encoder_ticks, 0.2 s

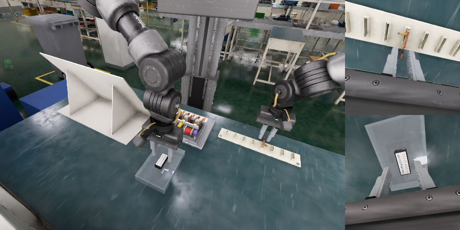R joints 77 -6 -126 65 -54 2 -5, 515 -22 65, 0 0 -100, -15 -99 0, 46. L joints 64 49 -124 117 -45 -38 -43, 286 324 35, 0 0 -100, -19 -98 0, 19. Torso joints 920. Base. Camera 837 92 502, -75 -20 -62, -29 96 3
2928,1976,618,2785,1434,2070,1985,46,2776,2606,640,3383,1531,1619,1559,19,920,0,0,2048

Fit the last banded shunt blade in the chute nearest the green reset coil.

2928,1976,618,2785,1434,2070,1986,46,2765,2604,641,3369,1546,1619,1542,19,920,0,0,2048
